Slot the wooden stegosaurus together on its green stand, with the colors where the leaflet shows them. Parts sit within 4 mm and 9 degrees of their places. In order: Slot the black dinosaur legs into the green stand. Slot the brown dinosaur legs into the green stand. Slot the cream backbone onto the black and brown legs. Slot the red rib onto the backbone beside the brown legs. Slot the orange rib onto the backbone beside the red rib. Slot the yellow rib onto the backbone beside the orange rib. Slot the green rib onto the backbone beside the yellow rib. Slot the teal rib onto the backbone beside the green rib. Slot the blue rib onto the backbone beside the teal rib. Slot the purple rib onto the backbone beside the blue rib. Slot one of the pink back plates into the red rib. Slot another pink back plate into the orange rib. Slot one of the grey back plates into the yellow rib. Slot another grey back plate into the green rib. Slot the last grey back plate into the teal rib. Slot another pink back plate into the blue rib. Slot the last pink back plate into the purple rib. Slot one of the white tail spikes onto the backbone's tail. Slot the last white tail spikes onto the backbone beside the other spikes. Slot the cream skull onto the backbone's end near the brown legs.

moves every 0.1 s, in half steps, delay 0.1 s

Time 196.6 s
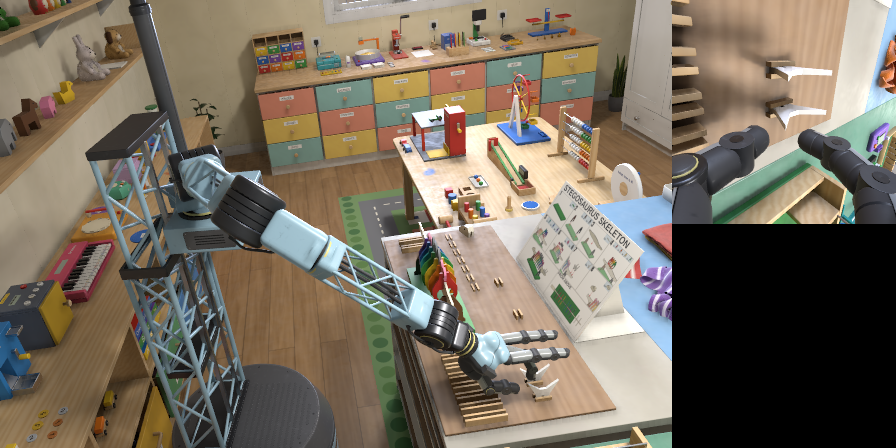C529 R575749490568573506573432506025t500474676i530624657m500523678r470625657e441623495

R524522506
R533532506
R532530502500500500500
R521524503
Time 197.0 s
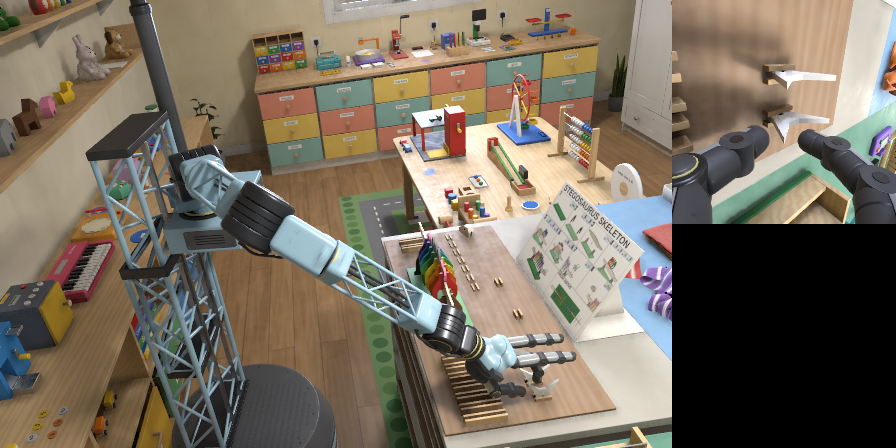C529 R581755491568573506573432506025t500474676i530624657m500523678r470625657e446629497

R515516502
hold
hold
hold
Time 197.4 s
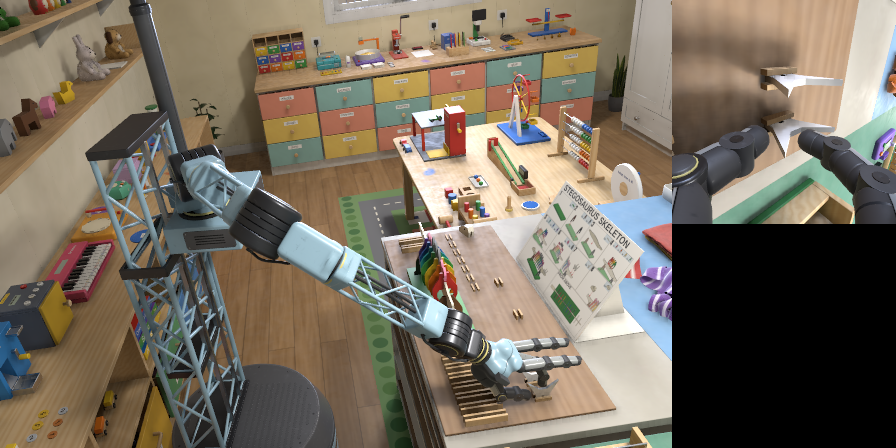C529 R582757491568573506573432506025t500474676i530624657m500523678r470625657e447632497

R500500500t500502500m500498500
Rt500505500m500495500
Rm500495500
Rt500505500m500495500
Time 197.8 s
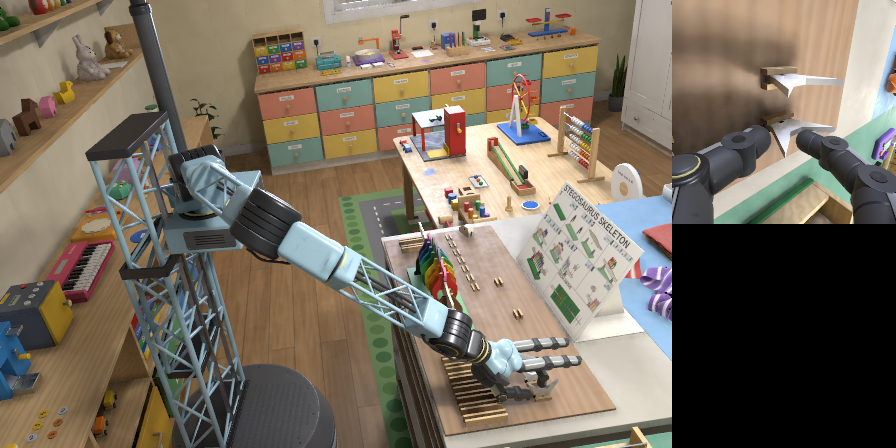C529 R583757491568573506573432506018t500478676i530624657m500519678r470625657e447632498

Rt500505500m500495500
Rt500505500m500495500
Rt500505500m500494500
Rt500505500m500494500
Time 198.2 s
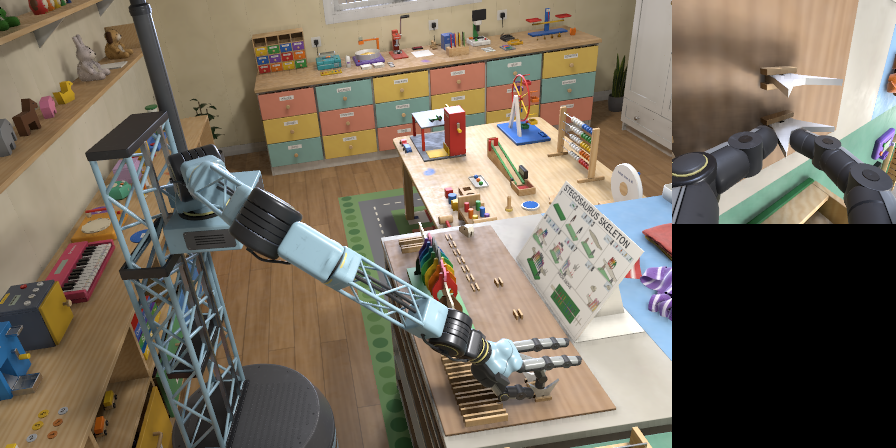C529 R583757491568573506573432506008t500483676i530624657m500515679r470625657e447632498

Rt500504498i500499501m500493497r500498502
Rt500509496i500493506m500485493r500493506
R500496500t500513494m500479489r500493506
R500478500i500492506m500481490r500492506
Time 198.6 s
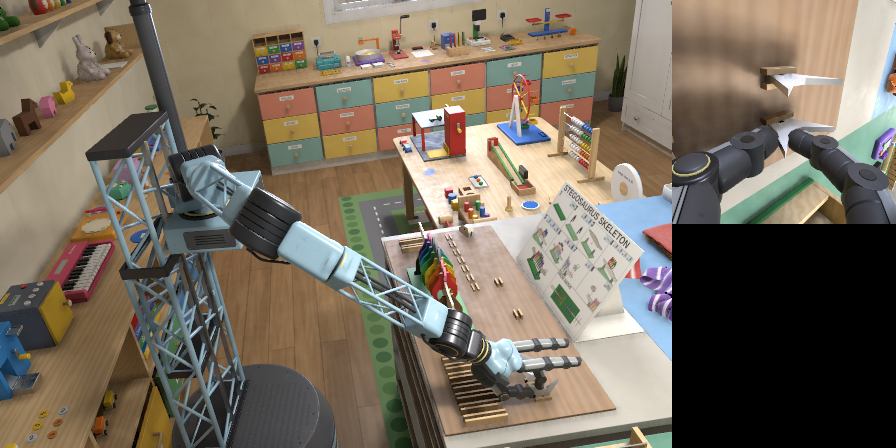C529 R583757491568573506573432506005t500484676i530620661m500512678r470620661e447632498

R499454502t500514494i500492506m500480490r500492506
R497424511i500492506m500480491r500492506
R491406523i500492505r500492505
R486402545i500492505r500492505
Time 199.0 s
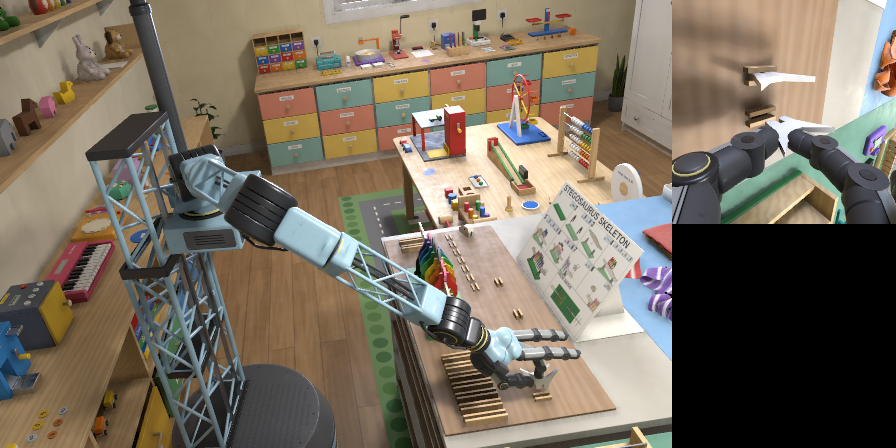C529 R582743493568573506573431506005t500484676i530610668m500512678r470610668e446619499

R480412567i500492505r500492505
R475430589i500492505r500492505
R469448598i500493504r500493504
R465460606
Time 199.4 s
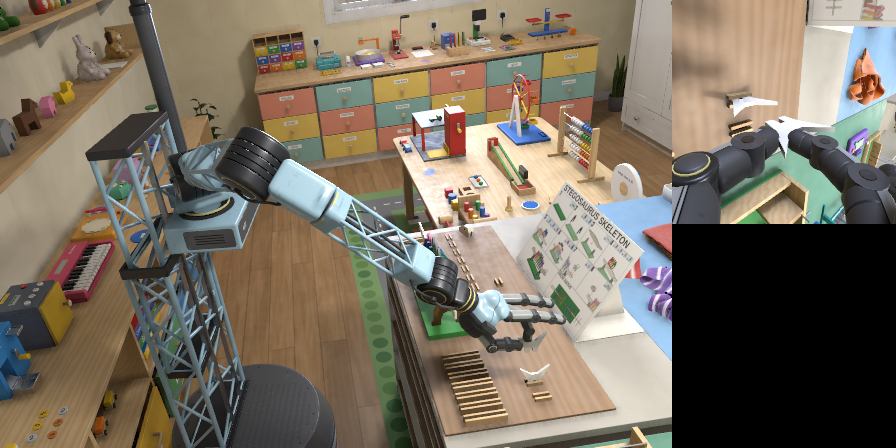C529 R577728509568573506572431506005t500484676i530600674m500512678r470600674e446597507

R465464608
R465464608
R465466608i500498500r500498501
R465466608
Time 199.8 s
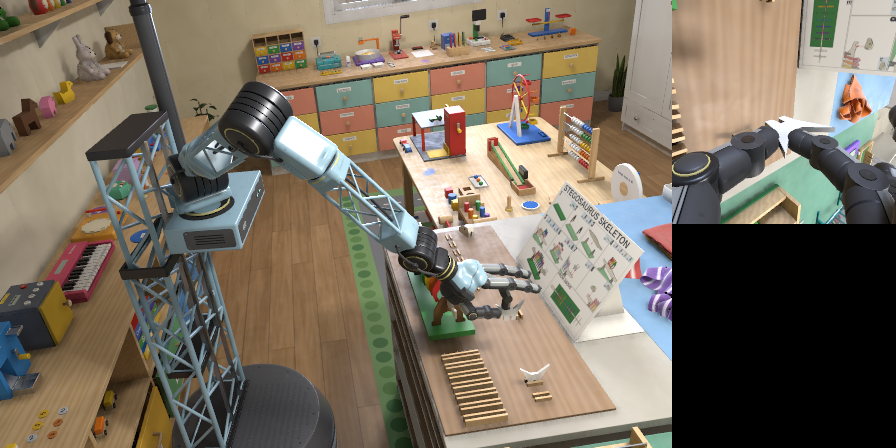C529 R570721530569573506572431506005t500484676i530598675m500512678r470598675e450580520

R465464608i500498501
R465464606
R465466608
R465466608
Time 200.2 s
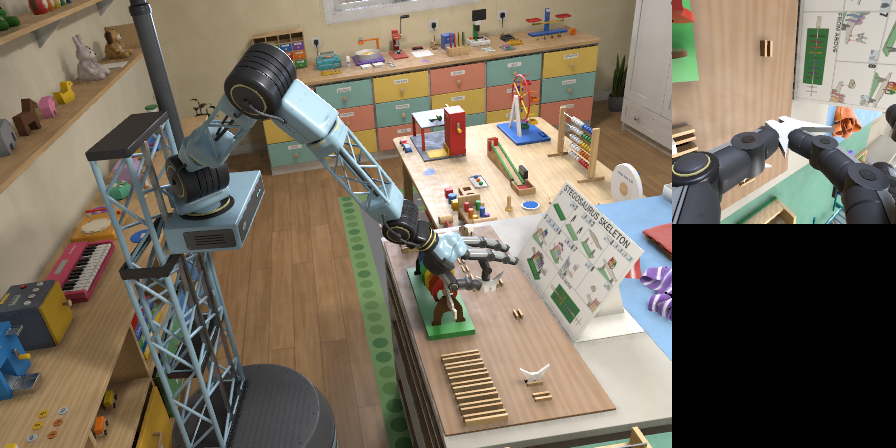C529 R563714552569573506572431506005t500484676i530596676m500512678r470597676e453566535

R467466607
R465464606
R465466608
R466466610
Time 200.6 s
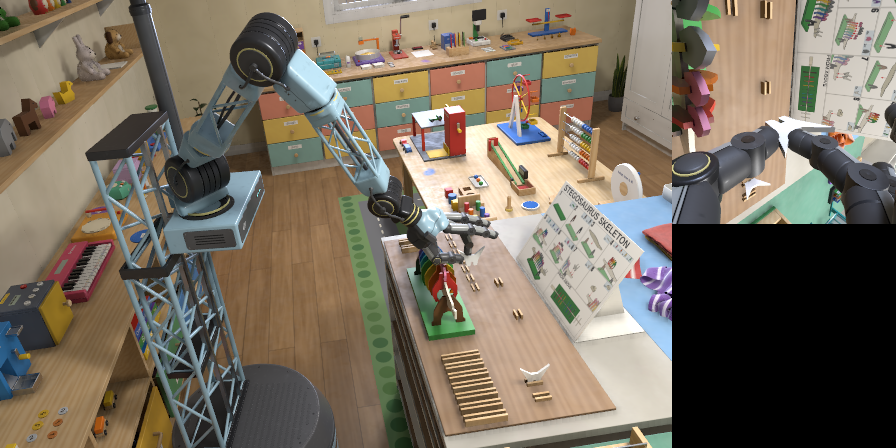C529 R556707573568573506572431506005t500484676i530596676m500512678r470597676e455555553

R465466608
R465464606
R465464606500502500500
R465466608
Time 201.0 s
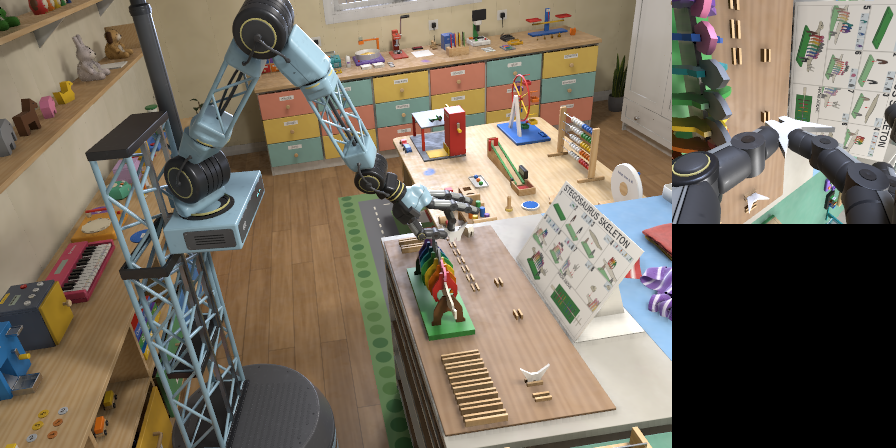C529 R549700595569573506572431505005t500484676i530596676m500512678r470597676e454546571

R465466608
R465466608
R463468608
R464476610
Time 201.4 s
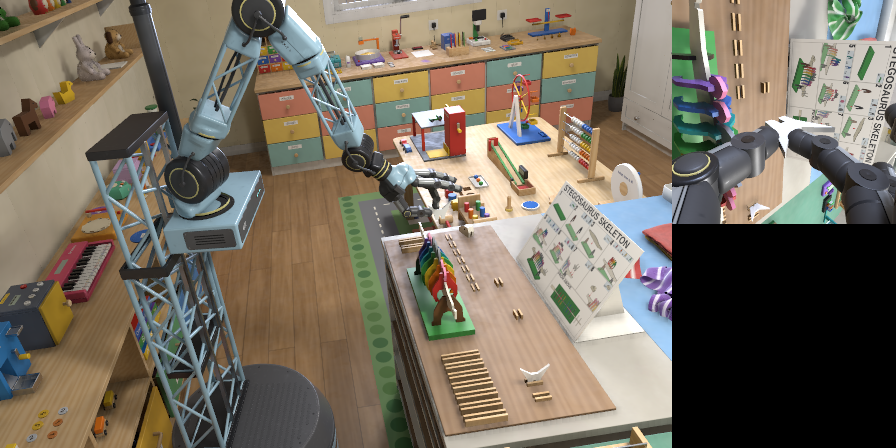C529 R542693617569572505572431505005t500484676i530596676m500512678r470597676e449538590

R466488610
R466514603502500501500e517506558
R469544590e547526546
R481576556e575548543
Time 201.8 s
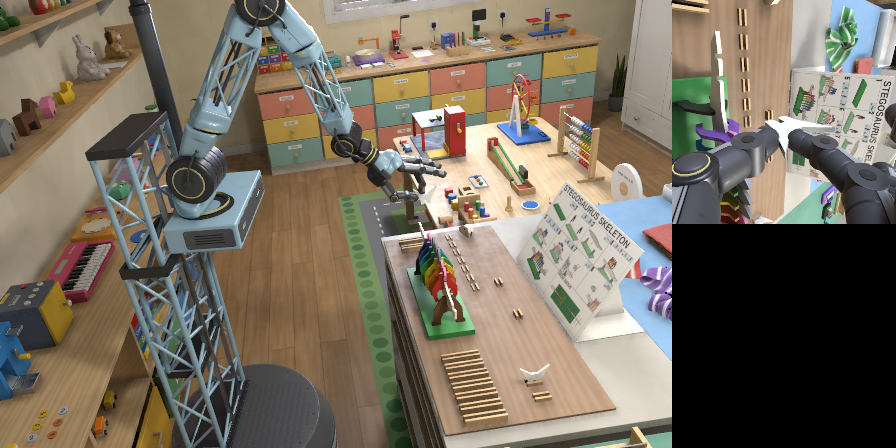C529 R535695637568573506573431504005t500484676i530596676m500512678r470597676e452539602

R493596529e593568532
R500598506
R500586498
R499562496
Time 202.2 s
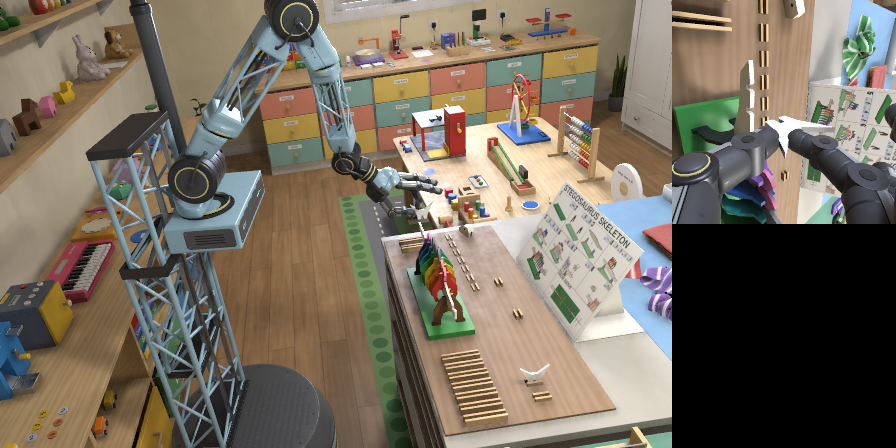C529 R534713641568573506573432504005t500484676i530596676m500512678r470597676e469552607

R498542500
R500520500
hold
R500500500
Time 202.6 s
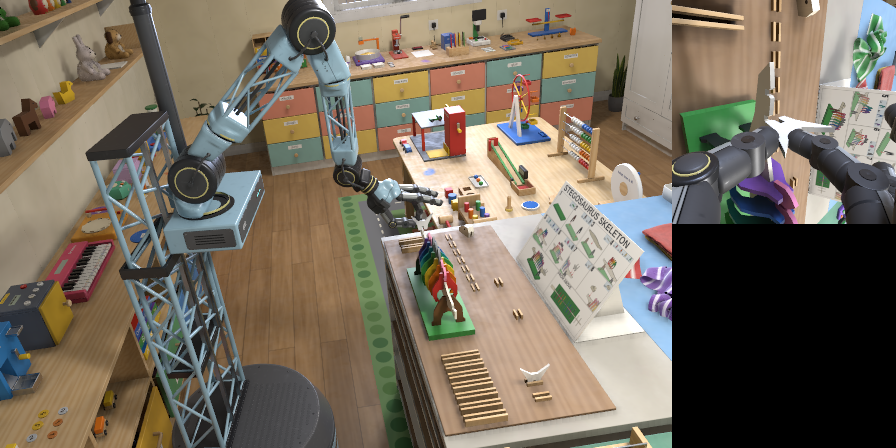C529 R534719641568573506573431504005t500484676i530596676m500512678r470597676e475557606

hold
hold
R500500500498500500500
R500504500
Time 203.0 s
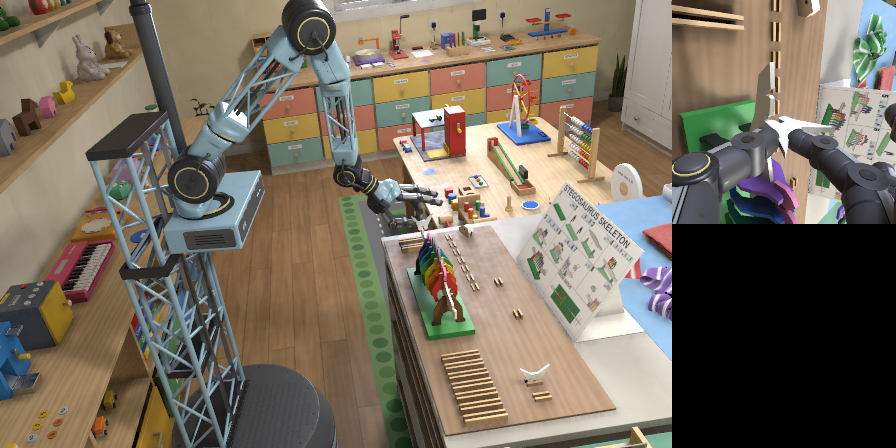C529 R534719641568573506573432505005t500484676i530596676m500512678r470597676e475557607

R500508500498500500500
R502512500
R500512500
R500512500
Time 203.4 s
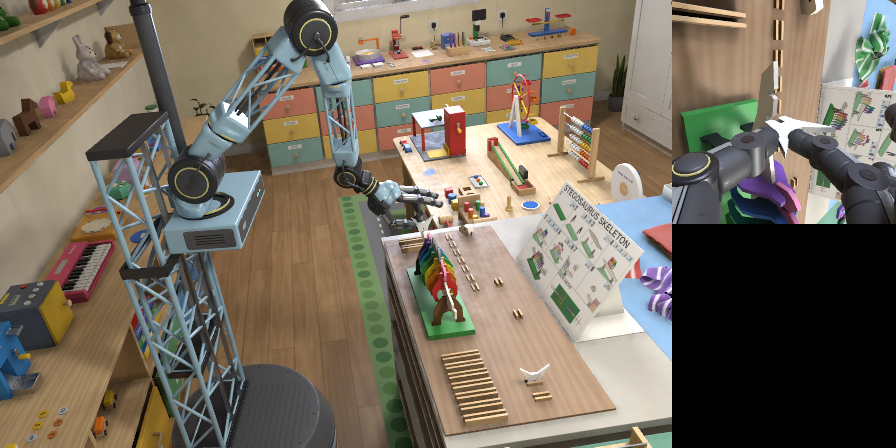C529 R534721641568573505573432505005t500484676i530596676m500512678r470597676e476559607

R500512500
R500512500
R500512500
R500512498
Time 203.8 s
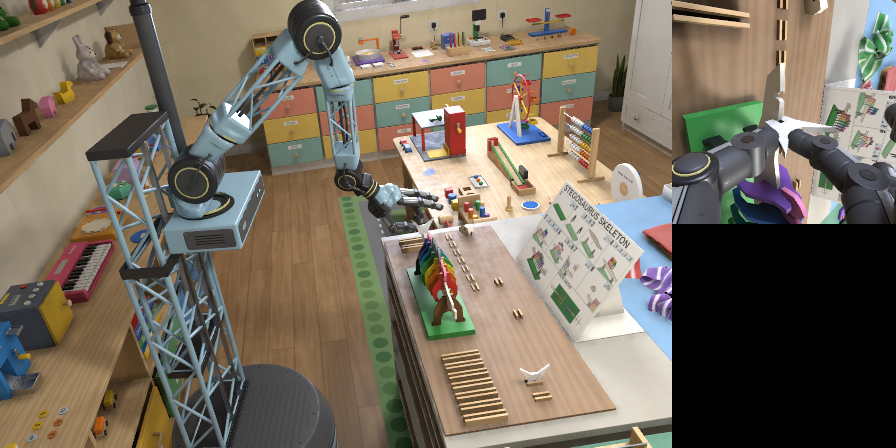C529 R534724641568573505573432505005t500484676i530596676m500512678r470597676e478561608

R500512498
R500512498
R500510500
R498510500
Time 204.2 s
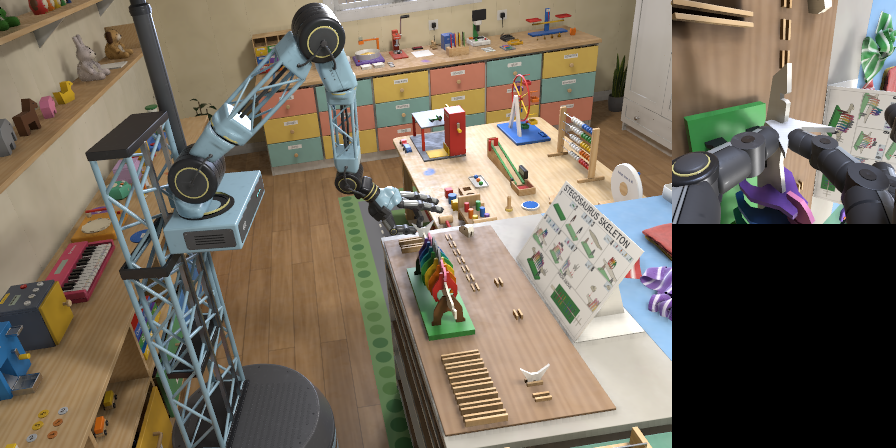C529 R534726641568573505573432505005t500484676i530596676m500512678r470597676e480564607

R498508500
R500506500
hold
hold
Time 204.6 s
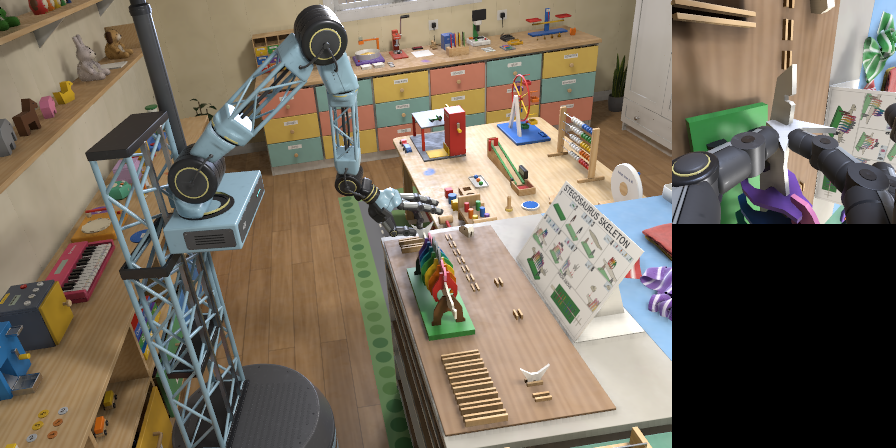C529 R534727641568573505573432505005t500484676i530596676m500512678r470597676e481565608

hold
Rt500508497m500489496
Rt500501500m500499500
Rt500499500m500501500
hold
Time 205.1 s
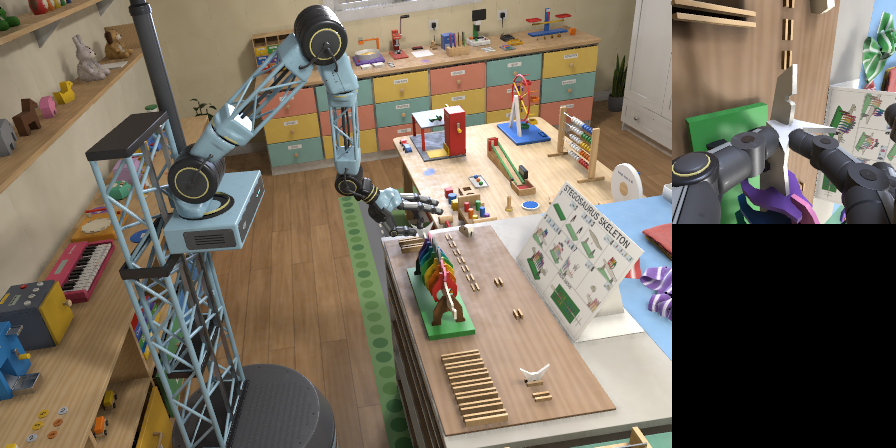C529 R534727641568573505573432505007t500484676i530596676m500514678r470597676e481565608

Rt500499499m500500499
Rt500499500
Rt500496500m500503500
Rt500495500
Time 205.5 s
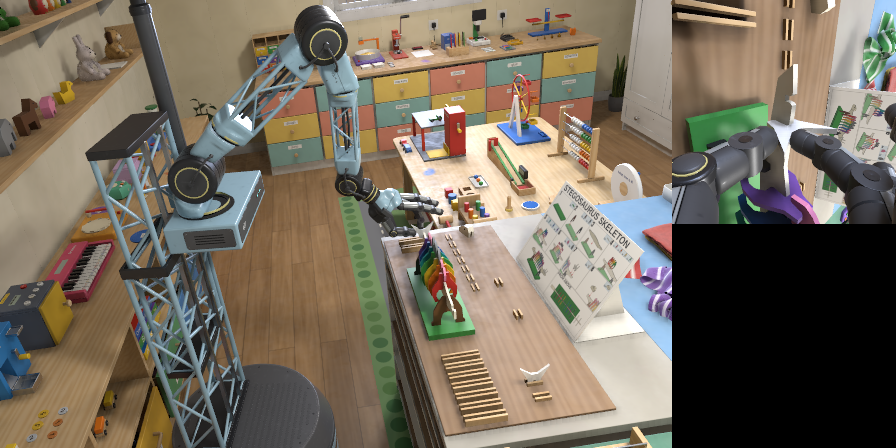C529 R534727641568573505573432505011t500481676i530596676m500516678r470597676e481565608

Rm500503500
Rt500499500i500513493m500502500r500512493
R492492500t500499500i500517490m500503500r500520488
R475474498t500497500i500516490m500504500r500520487
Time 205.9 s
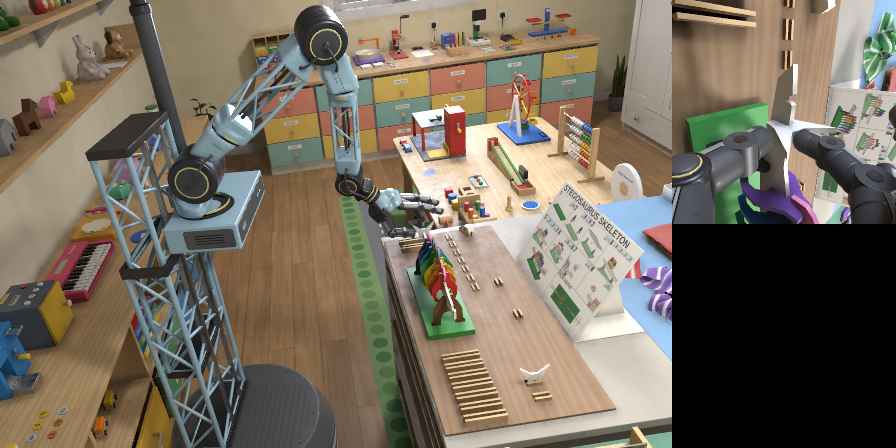C529 R534727641568573505573432505017t500478676i530606671m500519678r470608670e481564608

R466448496i500515489r500513490
R472418495t500497500i500513490m500503500r500506495
R487400489r500509492e405410493
R502394477i500505496e395408483
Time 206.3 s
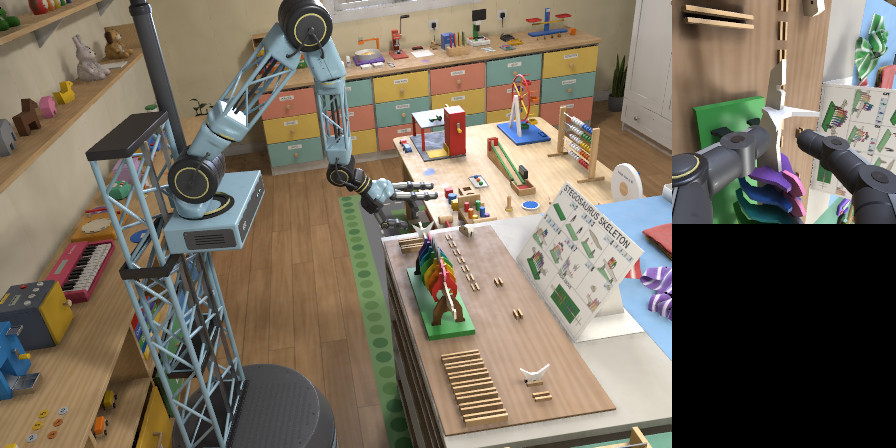C529 R529713640568573505573432505024t500475676i530622659m500523678r470619662e468551607

R514402455r500505496e398420472
R524420430i500501499r500504497e413440458
R531442410r500502498e437462446
R537470394e467484434
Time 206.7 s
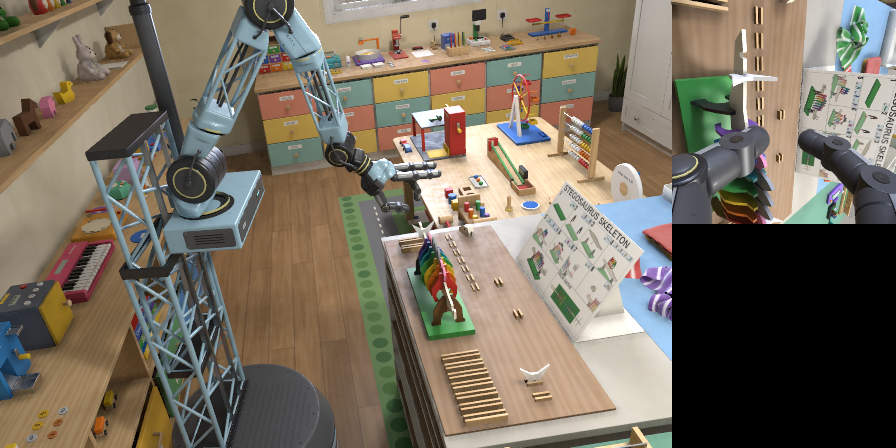C529 R533696627568573505573432505025t500475676i530624657m500523678r470624657e450538599

R540494389e494504425
R540514387r500502498e511518419
R538522389e518526415
R536526390e517532411
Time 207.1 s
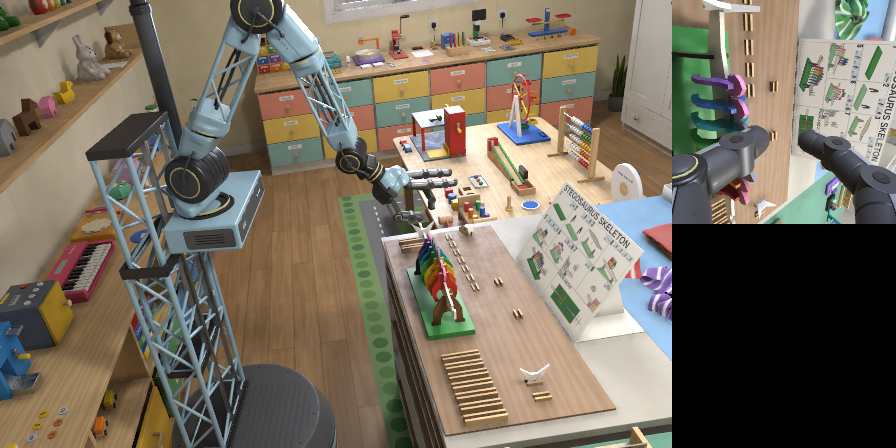C529 R540697605568573505573432505025t500475676i530624657m500523678r470623659e451540584

R538526389500500498500r500503497
R538526389
R536526390
R536526390500500500500
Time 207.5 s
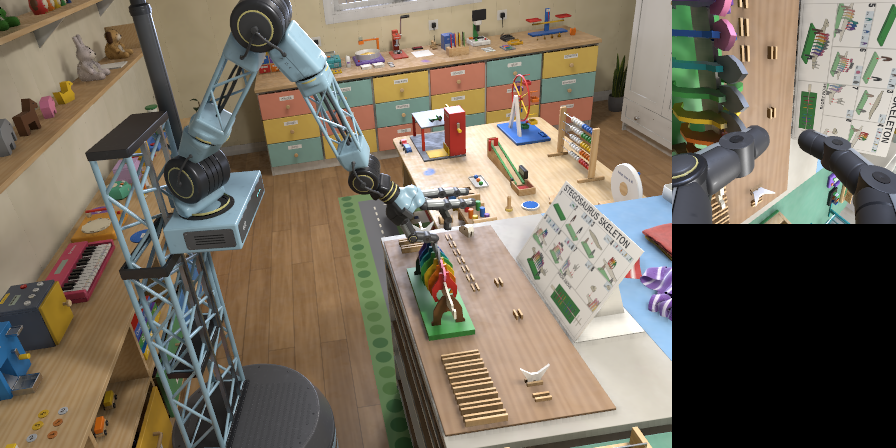C529 R548703583568573505573432506025t500475676i530624657m500523678r470622659e453547566

R536526390
R536526390
R536526390
R536526390
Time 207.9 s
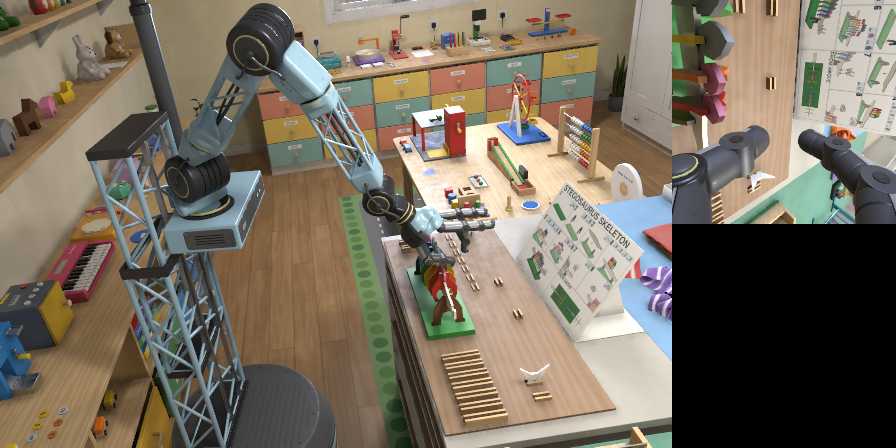C529 R555708561568573505573432506025t500475676i530624657m500523678r470622659e453556549

R538524389
R536524390
R536524390
R536526390
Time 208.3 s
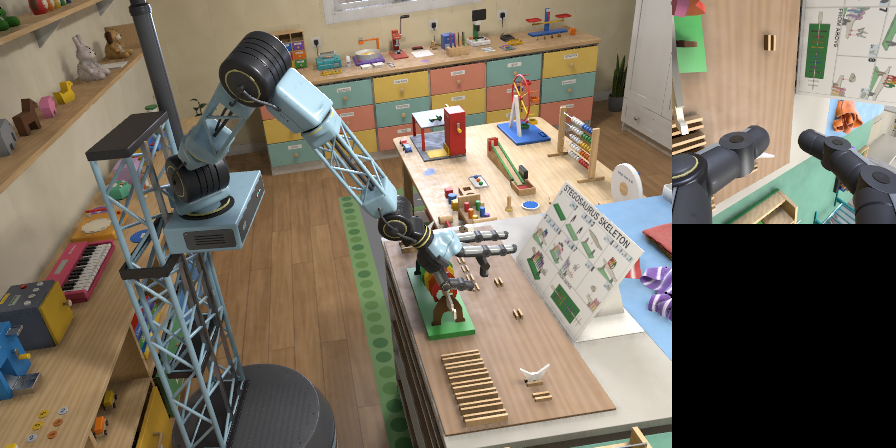C529 R562714538568573505573432506025t500475676i530624657m500523678r470622659e449567531

R538526389500498498500
R537530392
R535538394
R533550401
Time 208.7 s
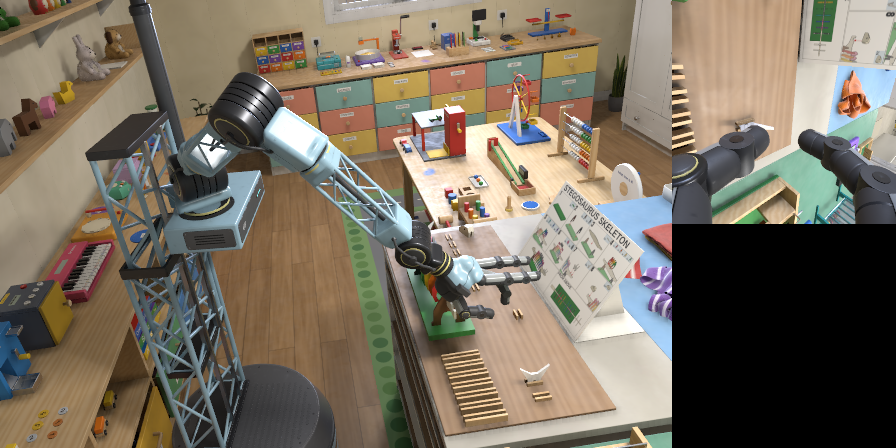C529 R570720516568573506573432507025t500475676i530624657m500523678r470622659e444584513

R529566417
R520586441
R513598468
R505596488
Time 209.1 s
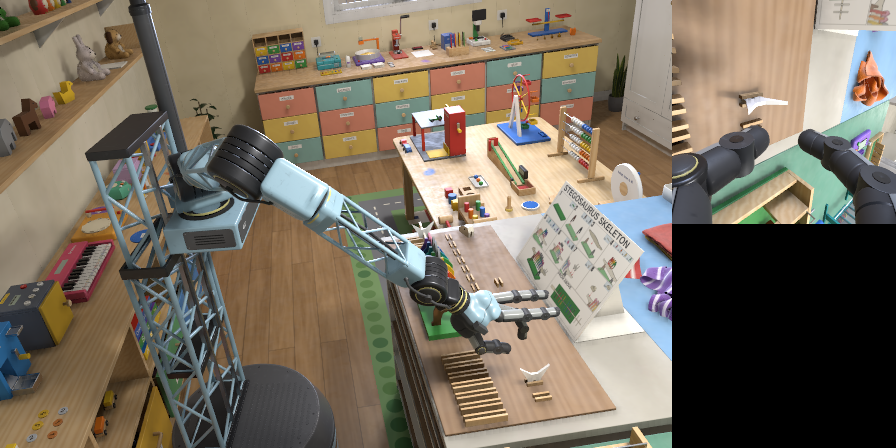C529 R574736503568573506573432507025t500475676i530624657m500523678r470622659e443605502

R502580500
R500556502
R499534504500500500500
hold
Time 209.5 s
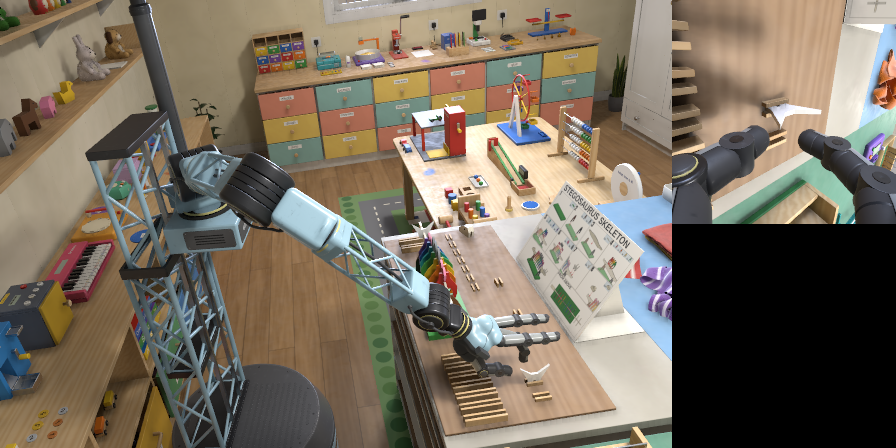C529 R574749503568573506573432507025t500475676i530624657m500523678r470622659e446615500

hold
hold
hold
R513512501
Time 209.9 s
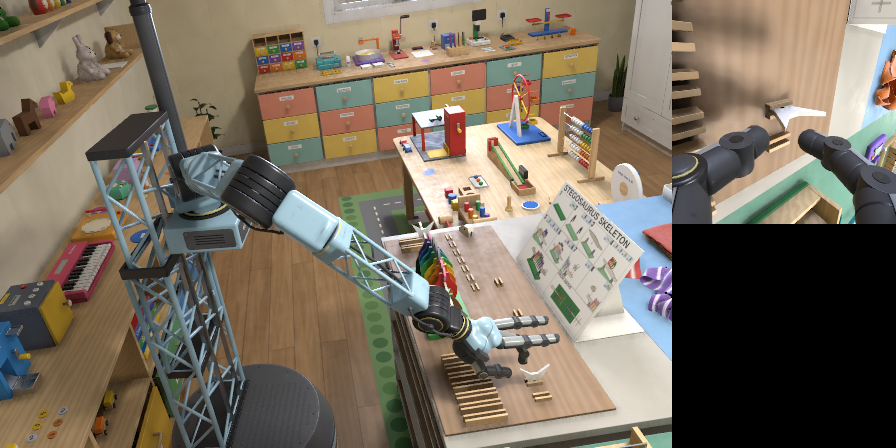C529 R574749503568573506573432507025t500475676i530624657m500523678r470622659e446615500

R524524504
R531534507
R530530505
R521524503
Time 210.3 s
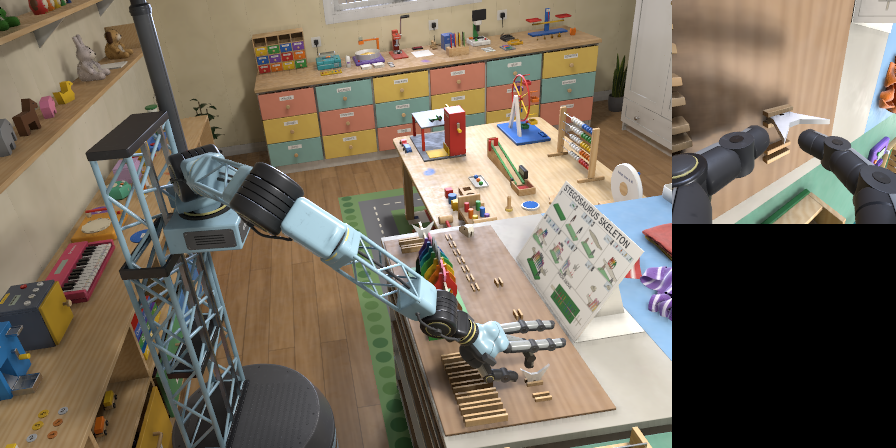C529 R580755504568573506573432507025t500475676i530624657m500523678r470622659e451622501

R515516500
R506508500
hold
hold
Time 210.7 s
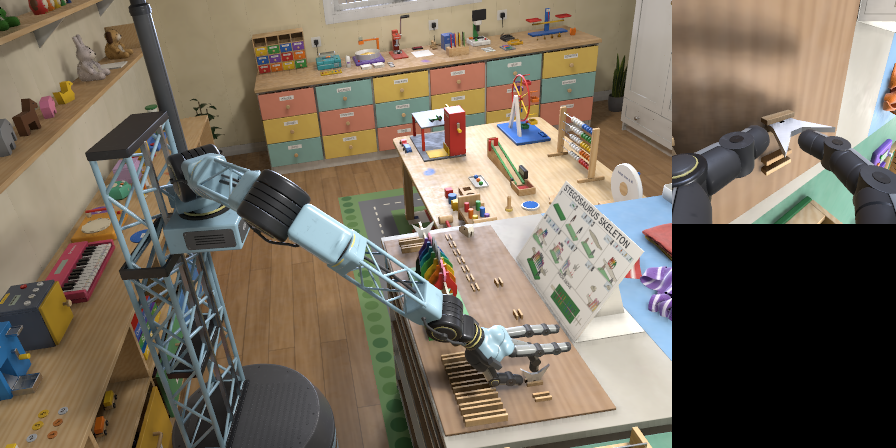C529 R582757504568573506573432507025t500475676i530624657m500523678r470622659e452624502

Rt500501500m500498500r500502498
Rt500505500m500495500
Rm500495500
Rt500505500m500495500r500503497
Rt500505500m500495500
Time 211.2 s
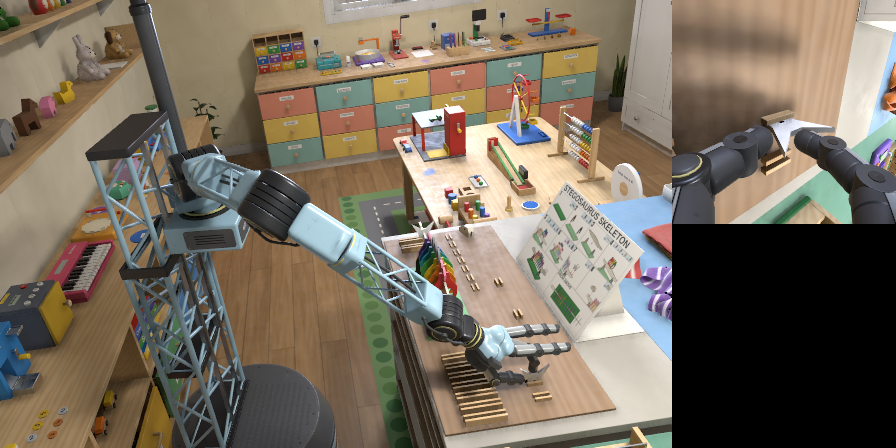C529 R582757504568573506573432507016t500479676i530624657m500518678r470621660e453624502

Rt500504500m500495500
Rt500504500m500495500
Rt500505500m500494500
Rt500502499m500495498
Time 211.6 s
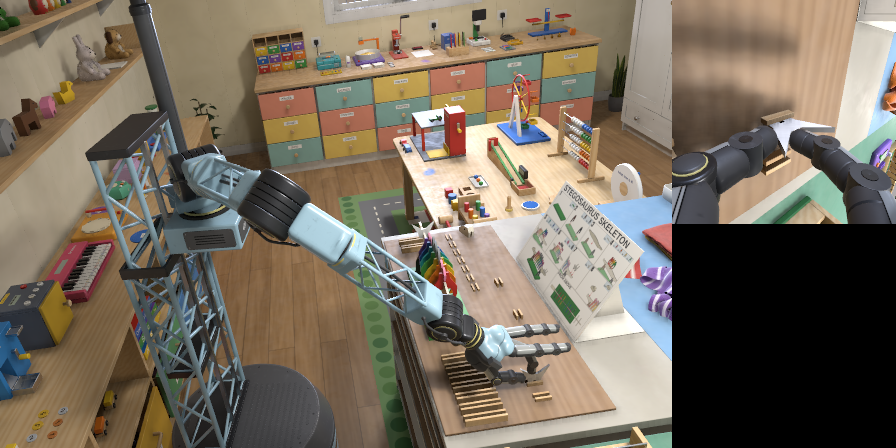C529 R582757504568573506573432507008t500483676i530624657m500514679r470621661e453624502

Rt500507497i500495505m500488494r500501499
Rt500511494i500493506m500481490r500497503
Rt500513495i500493506m500481491r500493505
R500496500i500492506m500481491r500492506
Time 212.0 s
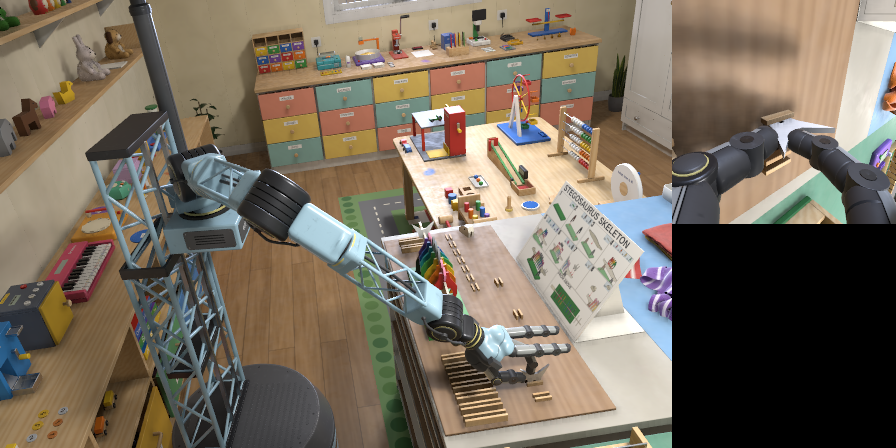C529 R581757504568573506573432507005t500483675i530618662m500512678r470617664e453624502

R500478502t500513495i500492506r500492506
R500454502i500492506r500492505
R498424507i500492505r500495504
R495404512i500493505r500497502
